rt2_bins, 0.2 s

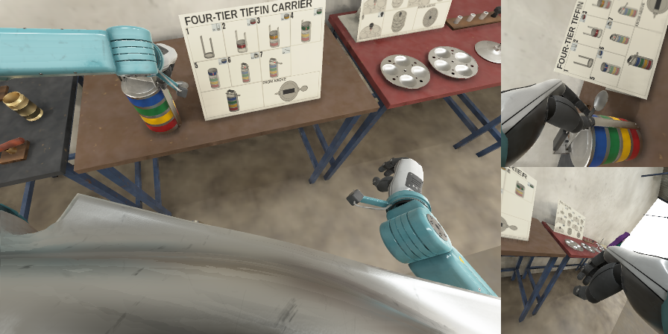R 386 -240 132, 41 3 -91, 82 -45 35, 13, tips 15 33 124, 21 61 125, 5 60 125. L 496 338 193, 6 36 -93, -100 -4 -8, 0, tips 15 -37 125, 16 -56 126, 6 -44 70. Base. Camera 104 14 618, 43 10 -90, 23 -97 0

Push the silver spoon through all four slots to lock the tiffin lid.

0 128 128 128 128 128 128 221 128 128 128 128 128 128 128 128 128 128 129 128 128 128 128 255 128 128 128 128 128 128 128 128 128 128 128 128
